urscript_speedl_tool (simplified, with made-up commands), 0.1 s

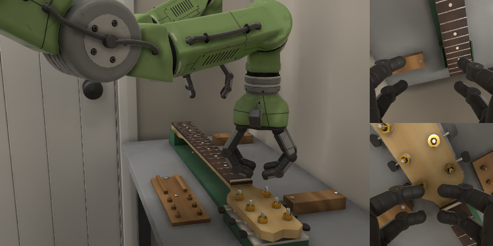R 129 278 727, 0 100 0, -97 0 26, 14, tips 18 -15 131, 18 15 131, -18 14 130, -18 -15 131. L 62 207 1162, 0 100 0, -100 0 3, 66, tips 19 41 146, 18 -41 146, -18 -41 146, -18 41 146. Base. Camera 1222, 0 24 97, 100 0 0

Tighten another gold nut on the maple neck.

right: speedl(in_tool([0.010, 0.060, 0.001, 0.00, 0.00, -1.86]), a=5)
right: rq_move(226)
right: set_thumb([0.000, 0.000, 0.000])
right: set_index([0.000, 0.000, 0.000])
right: set_middle([0.000, 0.000, 0.000])
right: set_ring([0.000, 0.000, 0.000])
left: speedl(in_tool([0.000, 0.000, 0.000, 0.00, 0.00, 0.00]), a=5)
left: rq_move(121)
left: set_thumb([0.000, 0.000, 0.000])
left: set_index([0.000, 0.000, 0.000])
left: set_middle([0.000, 0.000, 0.000])
left: set_ring([0.000, 0.000, 0.000])
set_base([0.000, 0.000, 0.00])
